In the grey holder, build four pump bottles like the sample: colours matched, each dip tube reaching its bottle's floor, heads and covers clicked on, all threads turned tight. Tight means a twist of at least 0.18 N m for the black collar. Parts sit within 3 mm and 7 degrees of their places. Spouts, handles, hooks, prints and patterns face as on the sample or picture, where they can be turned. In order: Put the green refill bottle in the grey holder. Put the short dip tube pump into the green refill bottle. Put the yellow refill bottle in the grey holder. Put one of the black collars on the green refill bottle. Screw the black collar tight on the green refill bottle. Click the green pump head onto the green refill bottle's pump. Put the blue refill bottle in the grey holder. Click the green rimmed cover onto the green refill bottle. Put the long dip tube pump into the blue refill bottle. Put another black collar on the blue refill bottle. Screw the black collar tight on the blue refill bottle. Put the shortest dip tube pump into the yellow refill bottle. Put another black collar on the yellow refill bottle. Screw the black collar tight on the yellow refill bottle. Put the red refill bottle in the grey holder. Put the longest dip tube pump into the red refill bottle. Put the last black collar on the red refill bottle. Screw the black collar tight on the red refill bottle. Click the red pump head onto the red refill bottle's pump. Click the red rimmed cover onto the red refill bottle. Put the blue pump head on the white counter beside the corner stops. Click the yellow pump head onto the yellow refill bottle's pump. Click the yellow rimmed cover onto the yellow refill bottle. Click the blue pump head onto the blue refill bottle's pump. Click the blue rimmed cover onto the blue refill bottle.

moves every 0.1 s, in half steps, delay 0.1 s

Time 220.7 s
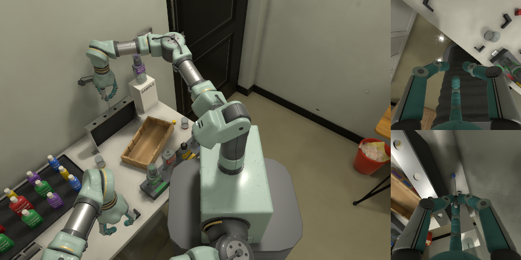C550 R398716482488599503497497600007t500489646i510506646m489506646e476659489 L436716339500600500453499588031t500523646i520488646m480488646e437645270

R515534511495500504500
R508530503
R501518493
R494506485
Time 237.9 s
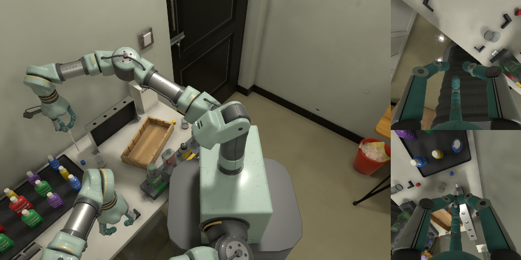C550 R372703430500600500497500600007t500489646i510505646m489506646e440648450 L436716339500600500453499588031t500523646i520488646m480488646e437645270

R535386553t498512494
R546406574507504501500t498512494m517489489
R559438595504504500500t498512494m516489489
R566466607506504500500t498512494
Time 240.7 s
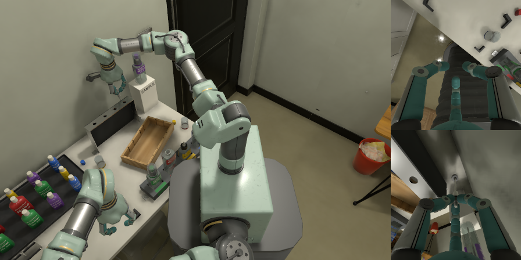C550 R407717492498599512508488599007t500489646i510506646m489506646e479658490 L436716339500600500453499588031t500523646i520488646m480488646e437645270

Rt498512494
Rt498513493
Rt498513493
R501496497t498513494
Rt498512494i487491491
Rt498512494
R503496497t498512494m517489489
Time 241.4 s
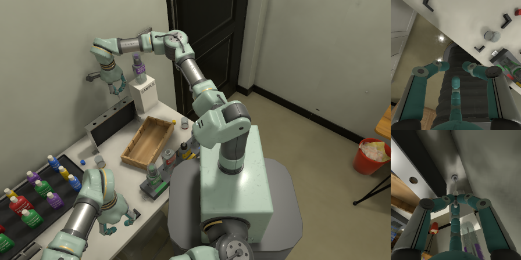C550 R407716492498599512508488599007t500489647i510505646m489506646e479658490 L436716339500600500453499588031t500523646i520488646m480488646e437645270

Rt498512493
Rt498512493
Rt498512494
Rt498513494
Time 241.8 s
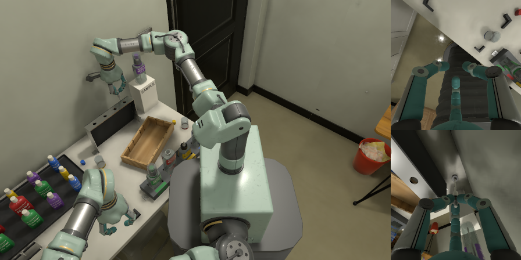C550 R407716492498599512508488599007t500488646i510505646m489506646e479658490 L436716339500600500453499588031t500523646i520488646m480488646e437645270

Rt498513494
Rt498513493m517489488
Rt498513494
Rt498513494m517489489
Rt498513493m516489489
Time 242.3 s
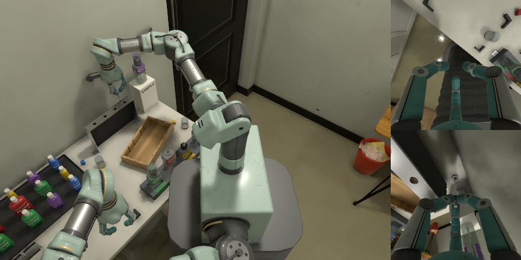C550 R407716492498599512508488599007t500488647i510505646m489506646e479658490 L436716339500600500453499588031t500523646i520488646m480488646e437645270

R504498498t498513493
R506504500t498513493
R509510501t498512493
R507518501t498512493
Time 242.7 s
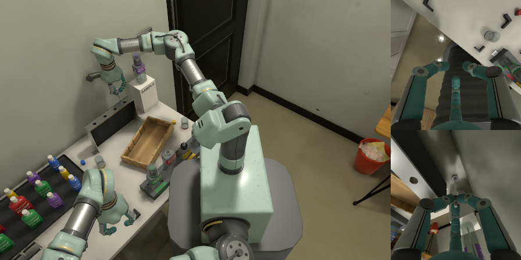C550 R407717492498599512508488599007t500489647i510505646m489506646e479658490 L436716339500600500453499588031t500523646i520488646m480488646e437645270

R504520500t498512493
R504520498t498513494
R502514495t498513494i487492492m517489489
R492508480t498513494
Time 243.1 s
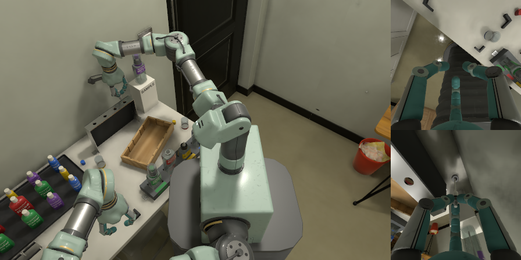C550 R408721493498599512508488599007t500488646i510505646m489505646e480660491 L436716339500600500453499588031t500523646i520488646m480488646e437645270

R478502462t498513494
R461496443498500501500t498513493m516489489
R451494434496500502500t498513493
R444494428494500500500t498513493
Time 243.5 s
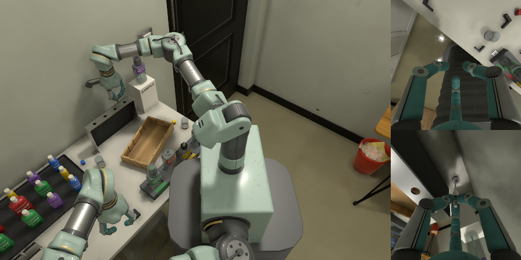C550 R405722489498599512508488599007t500488647i510505646m489505646e476660489 L436716339500600500453500588031t500523646i520488646m480488646e437645270

R444496428492500501500t498513493
R444496428492500501500t498513493
R446496427t498513493
R445494425494500502500t498512493
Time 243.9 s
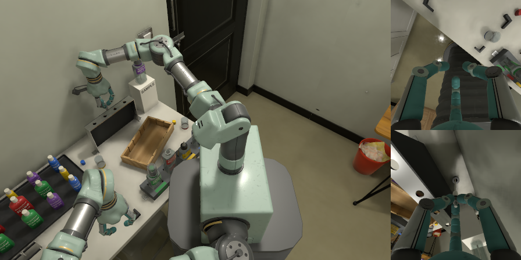C550 R395722477498600509508491599007t500489646i510505646m489506646e465659483 L436716339500600500453499588031t500523646i520488646m480488646e437645270

R445494425494500502500t498512493
R444496428494500500500t498513494
R444496428495500498500t498513494
R443496426498500496500t498513494
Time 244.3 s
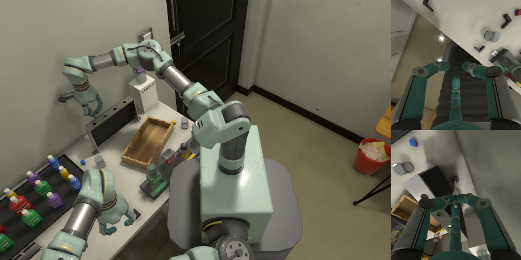C550 R384722463498600505508496600007t500488646i510505646m489505646e455658474 L436716339500600500453499588031t500523646i520488646m480488646e437645270

R447496424501500497500t498513494
R447496424504500498500t498513493
R449496424t498513493
R454496426501500502500t498513493
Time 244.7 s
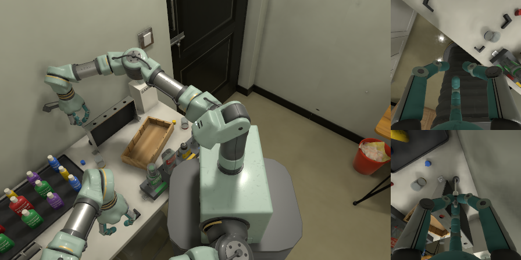C550 R375722452500600504508496600007t500488647i510505646m489505646e444658461 L436716339500600500453500588031t500523646i520488646m480488646e437645270

R460496430497500503500t498513493
R474496437496500506500t498513493
R485496448496500506500t498513493
R496496465t498513493
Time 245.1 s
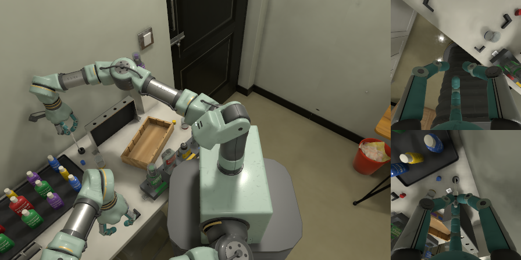C550 R366722439499600504508496600007t500489647i510505646m489506646e436660450 L436716339500600500453499588031t500523646i520488646m480488646e437645270

Rt498513493
Rt498513493
Rt498513493
Rt498513493
Rt498513493
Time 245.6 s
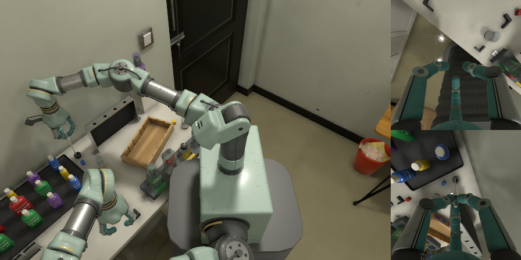C550 R364722433497600503508498600007t500489647i510505646m489506646e436660448 L436716339500600500453499588031t500523646i520488646m480488646e437645270

Rt498513493
Rt498513493
Rt498513493
Rt498513493
Rt498513493
Rt498513493
R506498500t498513493
Rt498513493
Rt498513493m516490489
Rt498513493
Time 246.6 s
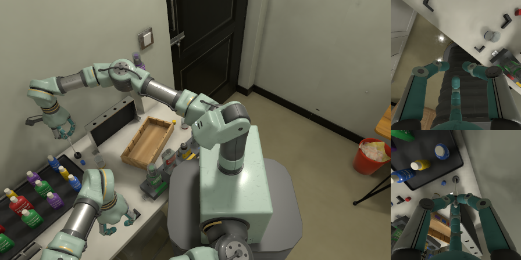C550 R365722434497600503508498600007t500489646i510505646m489506646e436660449 L436716339500600500453499588031t500523646i520488646m480488646e437645270

Rt498513493
Rt498512493m516489489
Rt498512493
Rt498512493
Rt498513494
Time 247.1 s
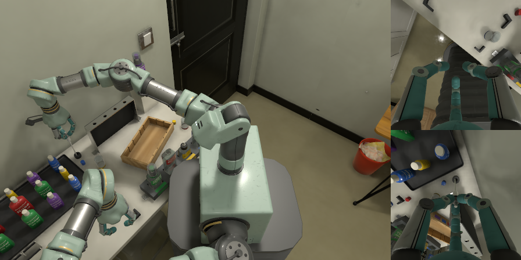C550 R365722434497600503508498600007t500489646i510505646m489506646e436660449 L436716339500600500453499588031t500523646i520488646m480488646e437645270

Rt498513494m517489489
Rt498513494
Rt498513493
Rt498513493i486492491m516489489
Rt498513493
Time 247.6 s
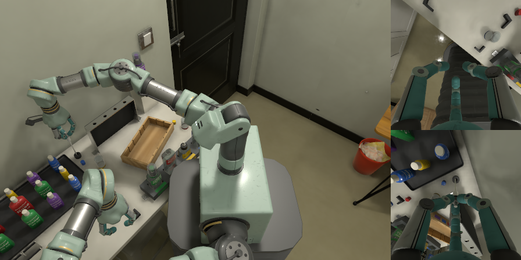C550 R365722434497600503508498600007t500488647i510505646m489506646e436660449 L436716339500600500453499588031t500523646i520488646m480488646e437645270

R504488498t498513493
R504472500t498513494
R508452499t498513494
R516434491t498513494
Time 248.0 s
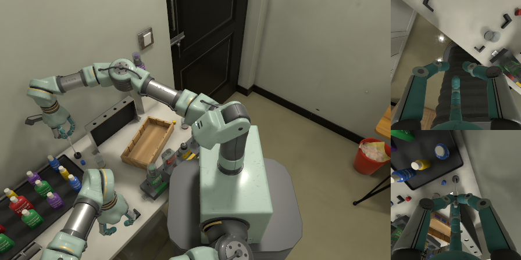C550 R365721434497600503508498600007t500489646i510505646m489506646e436659449 L436716339500600500453499588031t500523646i520488646m480488646e437645270

R535428475t498513493
R559432454t498513493
R581446438t498513493
R592460429t498513493
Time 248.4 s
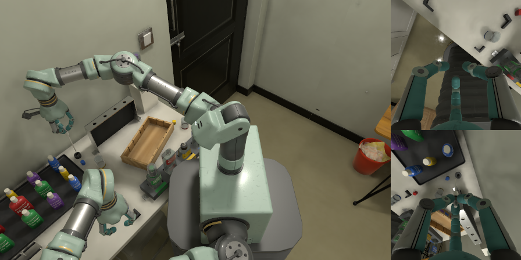C550 R369709430497600503508498600007t500489647i510506646m489506646e439651451 L436716339500600500453499588031t500523646i520488646m480488646e437645270

R590476430499500498500t498513493
R581490434t498513493
R565502447t498513493
R545512462t498513493
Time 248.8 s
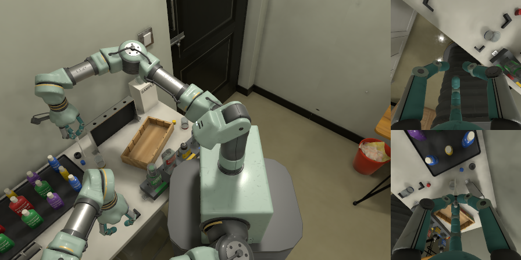C550 R384704418497600503508498600007t500489647i510506646m489506646e445646457 L437716339500600500453499588031t500523646i520488646m480488646e437645270

R527514480t498513493m516490489
Rt498513493
Rt498512493
R504498498t498512493
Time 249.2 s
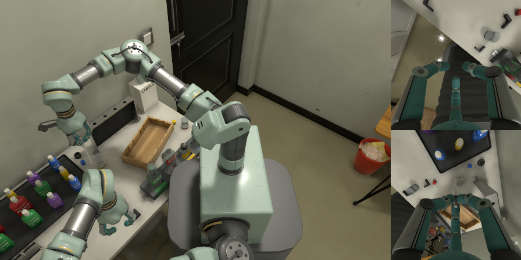C550 R390706414497600503508498600007t500489647i510506646m489506646e445647458 L436716339500600500453499588031t500523646i520488646m480488646e437645270

Rt498512493
Rt498513493
Rt498513494 B500500498
Rt498513494 B500500492
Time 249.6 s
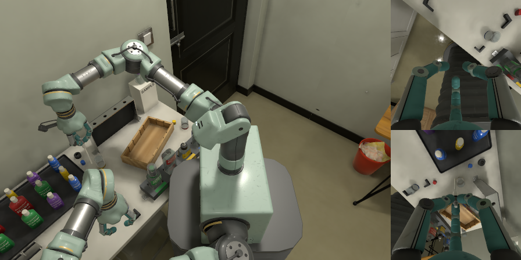C550 R390707414498600502508498600007t500489646i510506646m489506646e446647458 L436716339500600500453499588031t500523646i520488646m480488646e437645270

Rt498513494 B500500482
Rt498513493 B500500471
Rt498513493 B500500461
Rt498513493 B500500452
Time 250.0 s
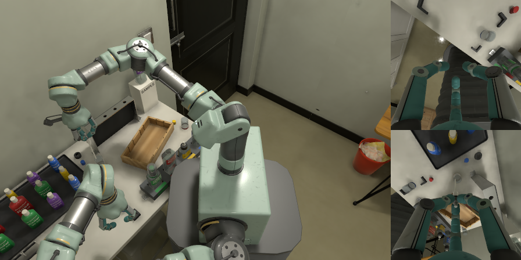C550 R393707419498600503512498599007t500489647i510506646m489506646e450647462 L436716343500600501457499590031t500523646i520488646m480488646e434645274

Rt498512493 B500499444
Rt498512493 B500499436
Rt498512493 B500499429
Rt498513493 B500500424
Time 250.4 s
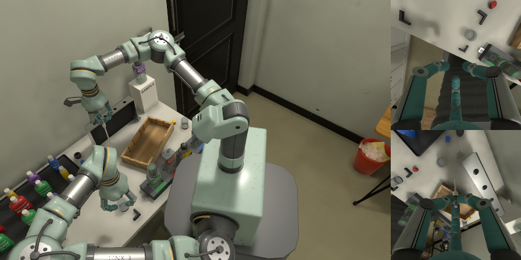C550 R406707442498600503530498596007t500489646i510506646m489506646e467647472 L435716359500600501473499596031t500523646i520488646m480488646e423645289

Rt498513493 B500500419
Rt498513494 B500500416
Rt498512494 B500499413
Rt498513494 B500499412
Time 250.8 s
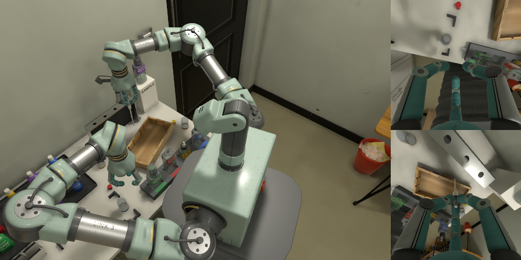C550 R429707467499600503550498586007t500489646i510506646m489506646e495647483 L439716380500600501496499600031t500523646i520488646m480488646e411645314

Rt498513493 B500499412
Rt498513493 B500500414
Rt498513493 B500500417
Rt498512494 L500498496500500500500 B500500421
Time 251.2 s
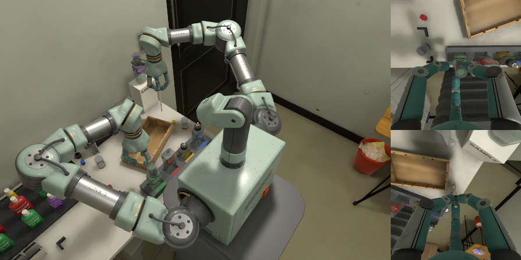C550 R460707488499600503570498571007t500489646i510506646m489506646e527647487 L448716401500600500520500598031t500523646i520488646m480488646e404645344

Rt498512494m516490490 B500499425
Rt498512494 B500499431
Rt498513493 B500500438
Rt498513493m517489489 B500500447
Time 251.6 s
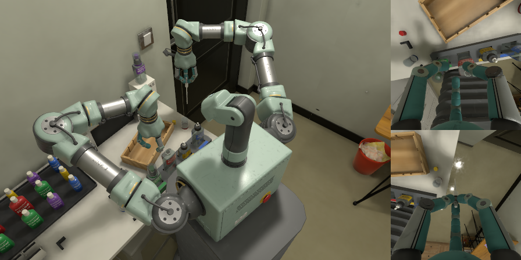C550 R488707499500600503583498556007t500489646i510506646m489506646e555647484 L459716417500600500540500592031t500523646i520488646m480488646e405645370

Rt498513493 B500500455
Rt498512493 B500500465
Rt498512494m516490490 B500500474
Rt498512494 B500500484
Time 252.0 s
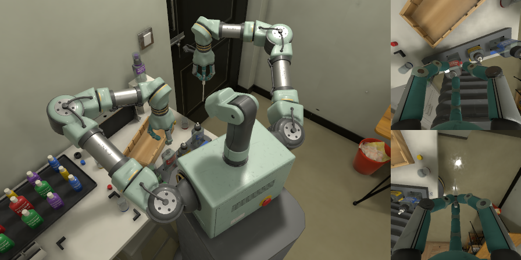C550 R506707503500600503589498545007t500489646i510506646m489506646e572647479 L466716424500600500550500586031t500523646i520488646m480488646e408645386

Rt498513493
Rt498513493m517489489
Rt498513493
Rt498513493m517490489
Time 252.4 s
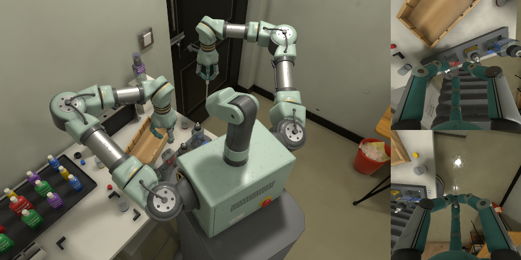C550 R509707503501600503590498544007t500489646i510506646m489506646e575647478 L468716425500600500552500585031t500523646i520488646m480488646e408645389

Rt498513494
Rt498513494
Rt498513493
Rt498513493
